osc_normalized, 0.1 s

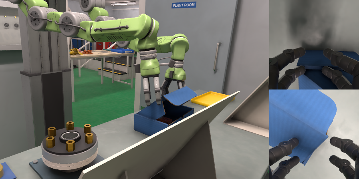R 707 -54 1028, 15 10 -98, 55 -83 0, 52, tips 19 -33 146, 18 35 147, -18 36 147, -18 -35 147. L 663 182 965, 1 -7 -100, 100 3 0, 30, tips 18 23 146, 18 -23 147, -18 -23 147, -18 23 147. Base. Camera 1106 -683 1269, -59 76 -27, 78 62 5

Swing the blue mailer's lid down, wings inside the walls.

[-0.037, 0.005, 0.061, 0.000, 0.000, 0.000, 0.14, 0.001, -0.011, 0.004, 0.000, 0.000, 0.000, 0.000, 0.000, 0.000, 0.000, 0.000, 0.000, 0.000, 0.000, 0.000, 0.000, 0.000, 0.000, 0.53, 0.000, 0.000, 0.000, 0.000, 0.000, 0.000, 0.000, 0.000, 0.000, 0.000, 0.003, -0.010, 0.000, 0.000, 0.000]
